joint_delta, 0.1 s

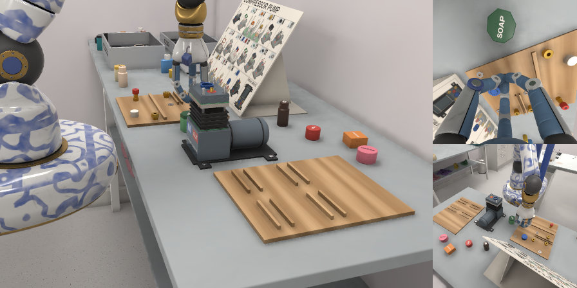R joints -12 28 24 108 -16 47 -86, 435 230 58, 1 0 -100, -64 76 0, 1, tips 0 -7 146, 8 4 147, -8 4 147. Torso joints 541. Base. Camera 167 -825 406, 28 87 -40, 96 -29 3

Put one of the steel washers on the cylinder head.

R509486500509508503502499t500507496i487493492m512494493 B500500500
